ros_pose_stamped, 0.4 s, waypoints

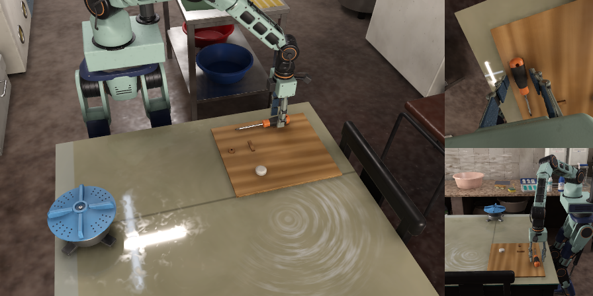R 340 518 44, -1 0 -100, 100 -1 -1, 55. Base. Camera 1370 12 1009, -68 20 -71, 26 96 2
pose: {position: {x: 0.3396, y: 0.5185, z: 0.0436}, orientation: {x: -0.709, y: -0.705, z: 0.001, w: 0.004}}
gripper: {position: 0.0553}
base: {forward: 0.0000, left: 0.0000, turn_left: 0.000}

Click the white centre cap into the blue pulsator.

pose: {position: {x: 0.3645, y: 0.5032, z: 0.0926}, orientation: {x: -0.749, y: -0.663, z: -0.001, w: 0.003}}
base: {forward: -0.0001, left: -0.0001, turn_left: 0.000}
